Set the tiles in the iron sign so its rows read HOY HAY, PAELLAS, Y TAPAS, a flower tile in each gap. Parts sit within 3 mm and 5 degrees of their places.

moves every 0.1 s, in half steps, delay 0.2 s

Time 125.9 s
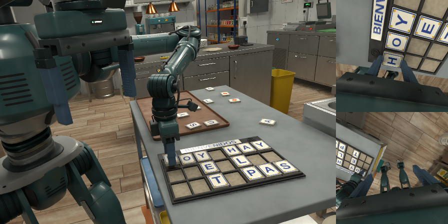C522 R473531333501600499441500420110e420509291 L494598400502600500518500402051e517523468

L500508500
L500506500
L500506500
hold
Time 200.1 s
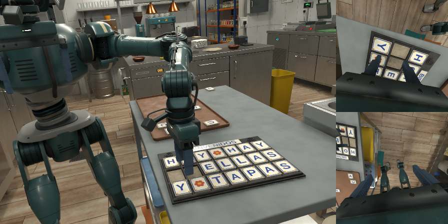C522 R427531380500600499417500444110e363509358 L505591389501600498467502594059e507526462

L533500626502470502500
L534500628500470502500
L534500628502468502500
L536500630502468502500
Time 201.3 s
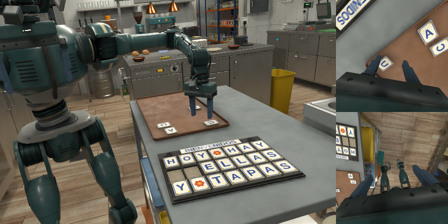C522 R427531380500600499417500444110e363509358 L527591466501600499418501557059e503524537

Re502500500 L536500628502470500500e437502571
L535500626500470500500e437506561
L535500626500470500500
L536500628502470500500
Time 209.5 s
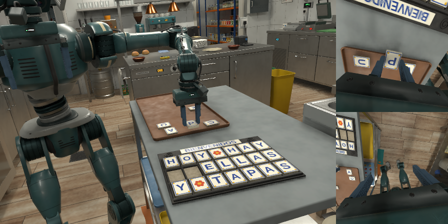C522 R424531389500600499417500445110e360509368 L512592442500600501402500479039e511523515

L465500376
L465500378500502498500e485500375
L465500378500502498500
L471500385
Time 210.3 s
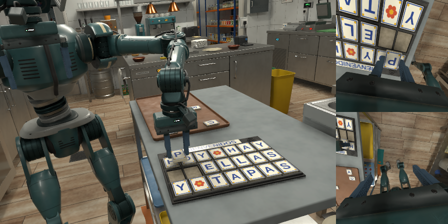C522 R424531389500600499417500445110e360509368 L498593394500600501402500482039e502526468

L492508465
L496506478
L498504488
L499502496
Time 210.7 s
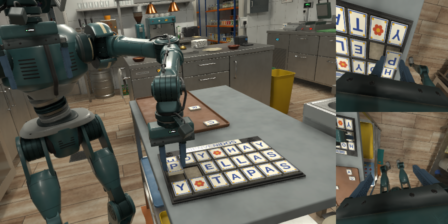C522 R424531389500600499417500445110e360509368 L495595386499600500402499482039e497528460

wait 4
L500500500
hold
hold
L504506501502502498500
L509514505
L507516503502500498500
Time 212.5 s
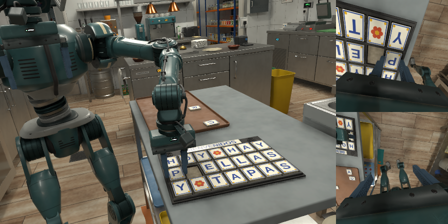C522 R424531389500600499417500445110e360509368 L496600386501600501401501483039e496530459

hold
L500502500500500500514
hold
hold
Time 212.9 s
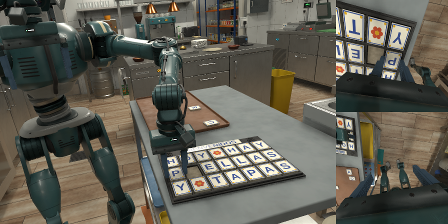C522 R424531389500600499417500445110e360509368 L496600386501600501401501483039e496530459

hold
L498500500
L498492500
L500478502
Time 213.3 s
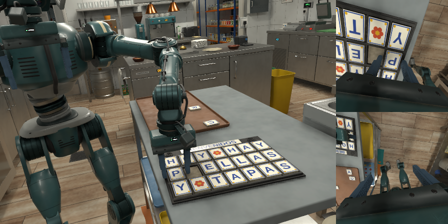C522 R424531389500600499417500445110e360509368 L496600386501600501401501483053e496530459

L501468506500508500500
L500468512500516500500
L500474522500530500500
L500478535500544500500
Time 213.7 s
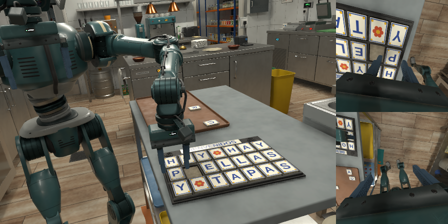C522 R424531389500600499417500445110e360509368 L496594387501600500400501491053e498527461

L500486547500560502500e528484548
L497492557500572502500
L496496563500582502500
L497498567500588502500
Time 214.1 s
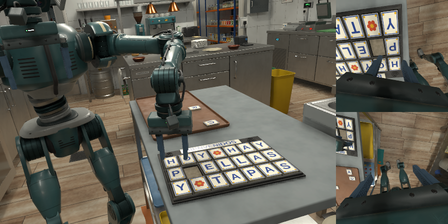C522 R424531389500600499417500445110e360510368 L496591396501600500404501529053e504525470

L498500571500590502500e525492565
L498500571500590502500
L498498571500590500500
L497500569502590500500
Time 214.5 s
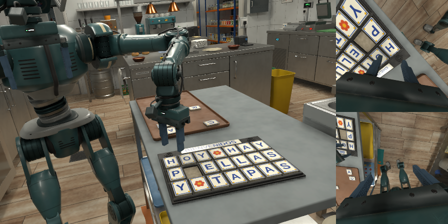C522 R424531389500600499417500445110e360510368 L496591411501600499442501581053e509523484

L497500569502590502500e511492563
L497500569500590502500
L498500571500592502500
L498502571500592502500
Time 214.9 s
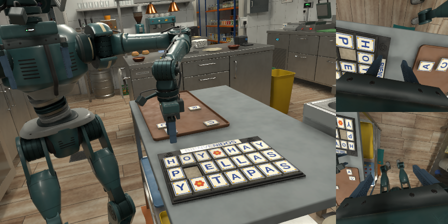C522 R424531389500600499417500445110e360509368 L496591426500600499503501600053e512522498

L497500569500590500500
L497502569500588500500
L499504565502584500500
L498506559502576502500e492496552
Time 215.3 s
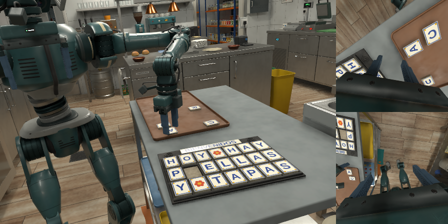C522 R424531389500600499417500445110e360509368 L495591440501600499564500577053e511523513

L498508549500564502500
L498508539500552500500
L499510531500538500500
L499510520500526500500
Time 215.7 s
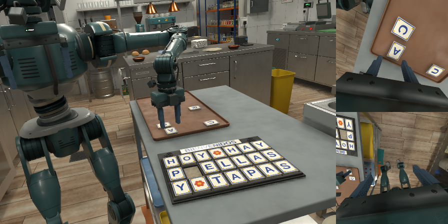C522 R424531389500600499417500445110e360509368 L495593452501600500593499536053e510523523

L500508512500516500500
L501506506500508500500
hold
hold
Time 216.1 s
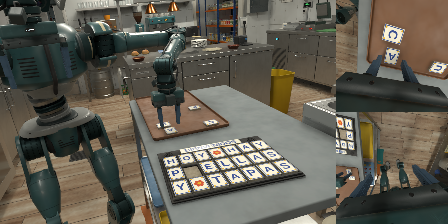C522 R424531389500600499417500445110e360509368 L495594454501600500597499526053e509523526

L500500500500500500500
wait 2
L500510498
L499520496500500502500
L499522496
L500518498
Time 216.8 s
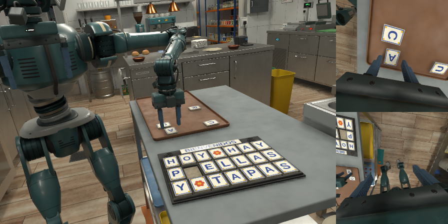C522 R424531389500600499417500445110e360509368 L495597454500600500597500526053e509524526

L500514500
L500510500
hold
hold
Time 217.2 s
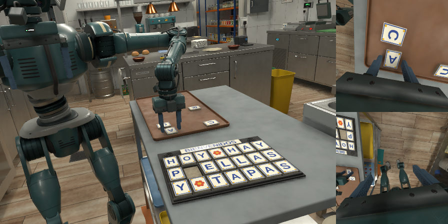C522 R424531389500600499417500445110e360509368 L495600454500600500597500525053e509525525

hold
L500500502500498500460
L500500502500498500460
L500500500500500500460
L500500500500500500460
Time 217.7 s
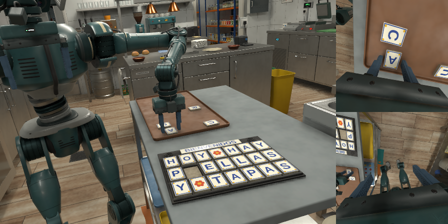C522 R424531389500600499417500445110e360509368 L495600454500600500596500526042e509525525

L500500500500500500490
L500500500500500500490
L500494500500500500490
L500484500
L501474496500496500500
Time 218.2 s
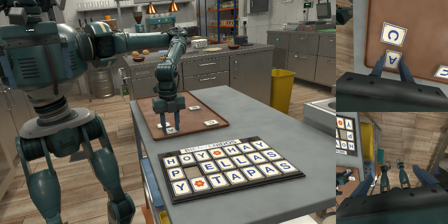C522 R424531389500600499417500445110e360509368 L495600454500600500597500526039e509525525

L502470489500490500500
L503472481500478500500
L506478473502462500500
L510484460502448500500e512490462
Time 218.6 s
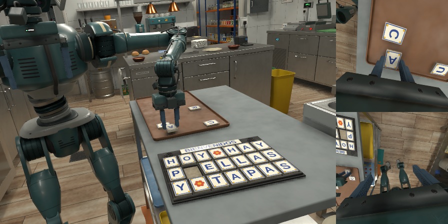C522 R424531389500600499417500445110e360509368 L495595452500600500595500531039e509524524

L510492450500434500500
L512496441500424498500
L513500435502416498500
L515500431500410498500
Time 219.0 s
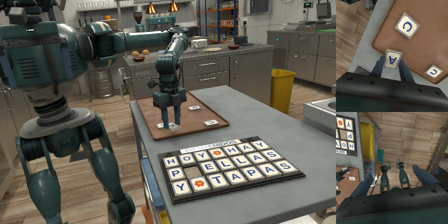C522 R424531389500600499417500445110e360509368 L497592444499600500575500567039e511523515

L513502431500408498500e503498433
L513500433500408498500
L515500431500408498500
L515502433500410500500
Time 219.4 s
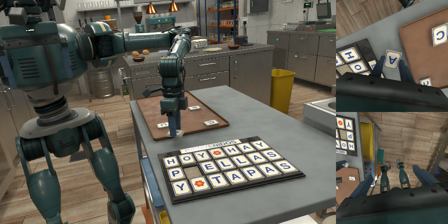C522 R424531389500600499417500445110e360509368 L500592427500600500511500599039e512523500

L515500433500410498500
L515500433500410498500e489496437
L513500433500410498500
L515500431500408498500
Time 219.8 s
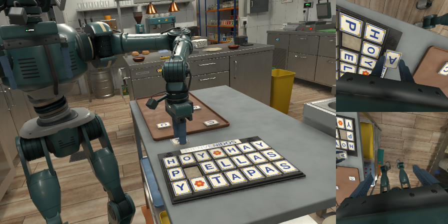C522 R424531389500600499417500445110e360509368 L503592415500600500455500589039e510524487

L515500433500410498500
L514504437500414498500
L512504441500420498500
L510506448500430498500e473502448
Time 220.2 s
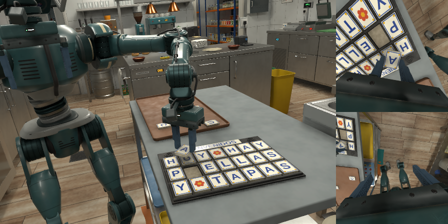C522 R424531389500600499417500445110e360510368 L506592399500600501407500536039e505525473

L509506458500444498500
L509506468500456498500
L506508477500468498500
L503506483498480500500
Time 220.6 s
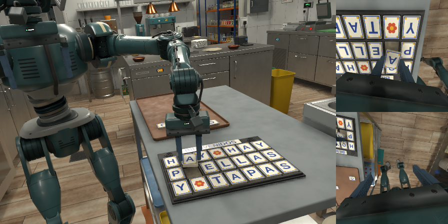C522 R424531389500600499417500445110e360509368 L508593390501600501400501493039e500526463

L500506490498488500500
L501504496500494500500
hold
hold
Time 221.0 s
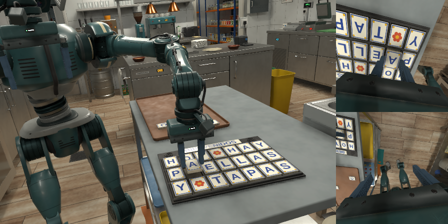C522 R424531389500600499417500445110e360509368 L508594387500600500402500483039e498527461

hold
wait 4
L498506502
L499510504500498500500
L499514504
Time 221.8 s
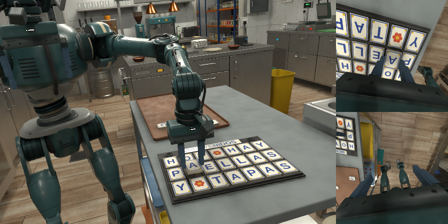C522 R424531389500600499417500445110e360509368 L508595387500600501402501483039e498528461

L500512502
L500510500
L500508500
L500506500
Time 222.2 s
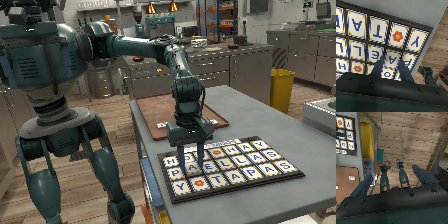C522 R424531389500600499417500445110e360509368 L508597388500600501402501482039e498529461

L500504500
hold
L500502500
hold
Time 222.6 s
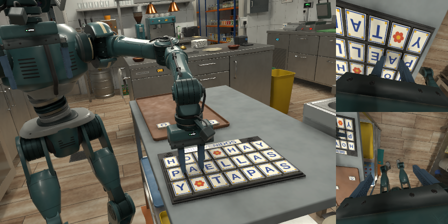C522 R424531389500600499417500445110e360509368 L508598388501600500402501482039e498529461

hold
L500500500500500500515
L500500500500500500513
hold
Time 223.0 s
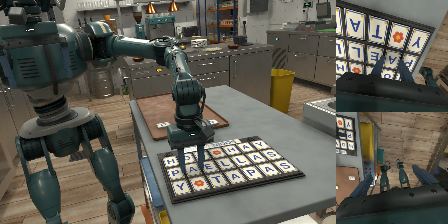C522 R424531389500600499417500445110e360509368 L508599388500600500402501482039e498530461

hold
L500498500
L500490500
L498480502
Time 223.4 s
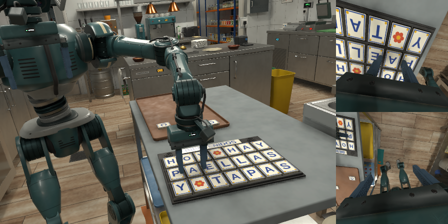C522 R424531389500600499417500445110e360509368 L508598388500600501402501482052e498530461

L495472507500504500500
L488466516500508500500
L477460530500512500500
L465458544500518500500e529468552
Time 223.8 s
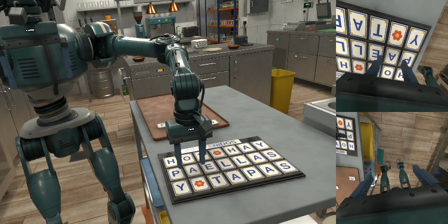C522 R424531389500600499417500445110e360509368 L506592390501600500401501486052e500527463

L455460558498524502500e533468561
L445460572500530502500e530472568
L437460584500534502500e526474571
L432456588502538502500
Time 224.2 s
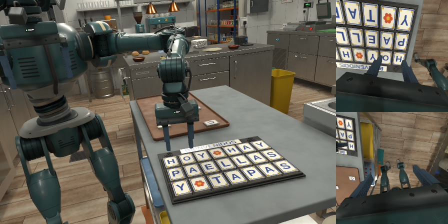C522 R424531389500600499417500445110e360509368 L498585401501600499400501501052e506521476

L430456591502538502500
L432456588500538502500
L435460586500536502500
L442464577502532502500
